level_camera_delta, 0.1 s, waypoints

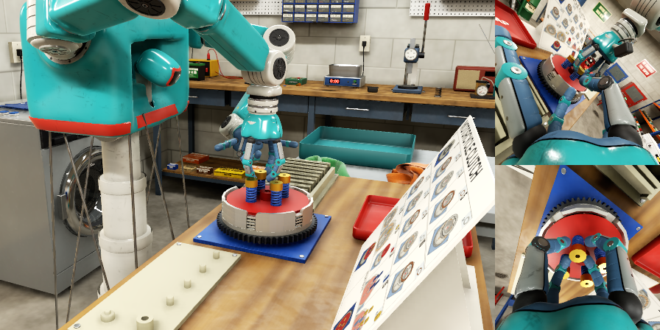R 31 283 918, -1 100 -1, 81 0 -58, 32, tips 0 -23 123, 23 0 123, 0 22 123, -23 0 123. L 29 263 1064, 27 -1 -96, 1 -100 1, 12, tips 0 13 123, 96 0 109, 0 -13 123, -93 0 111. Base. Camera 1242, 0 28 96, 100 -2 0

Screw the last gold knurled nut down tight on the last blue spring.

R501500502501448500502t500500501i500500500m500501501r499500500 L500499500500499500499t500500500i500500500m500500500r498500498 B500500500
